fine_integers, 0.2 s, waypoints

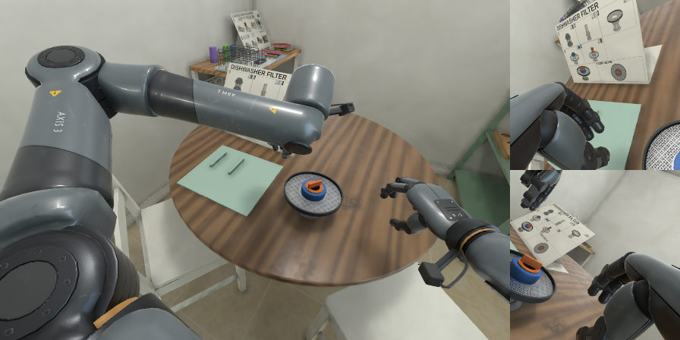R 529 -52 163, 46 31 -84, 68 48 55, 42, tips 17 17 124, 26 76 125, 6 76 124, -13 40 67. L 543 227 205, 3 3 -100, -64 -77 -4, 18, tips 17 -29 123, 25 -64 125, 6 -64 124, -13 -40 66. Base. Head 32 41. Camera 121 45 527, 64 40 -66, 53 -85 0
52926,-5202,16343,12826,24590,7314,4229,1675,1721,12353,2616,7581,12495,560,7619,12450,-1309,4011,6668,54294,22662,20539,-29173,10591,-334,1847,1684,-2938,12310,2508,-6425,12466,560,-6446,12434,-1311,-4018,6618,0,0,0,5622,7158

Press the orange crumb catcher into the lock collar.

52949,-5211,16326,12818,24583,7316,4275,1668,1728,12353,2576,7602,12496,560,7641,12462,-1328,4011,6627,54260,23112,20723,-29167,10568,-278,1826,1690,-2919,12313,2551,-6428,12466,560,-6398,12432,-1331,-3993,6597,1,-2,-5,5616,7158
